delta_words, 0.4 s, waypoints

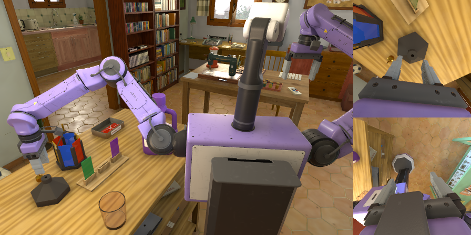R 482 258 833, 0 100 0, 100 0 -7, 94. L -504 559 641, 1 100 0, 23 0 -97, 52. Base. Camera 706, 1 47 88, 100 -1 0

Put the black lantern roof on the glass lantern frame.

R right 0 L left 1 down 63 near 1 ccw 1 B500500500
